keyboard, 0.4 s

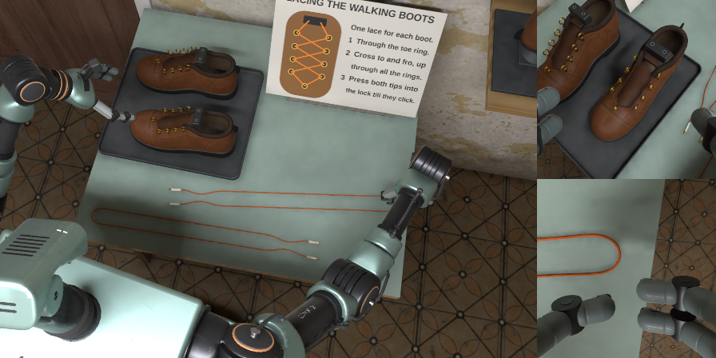R 348 1319 452, 0 100 0, 100 0 -5, 14, tips 0 -16 130, 12 15 130, -12 15 130. L -319 1090 622, 54 78 31, 45 5 -89, 100, tips 0 59 145, 12 -58 147, -12 -58 147. Base. Camera 2144, 1 93 36, 100 -1 0

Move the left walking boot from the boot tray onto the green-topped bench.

R> a4 f36 w14 e1
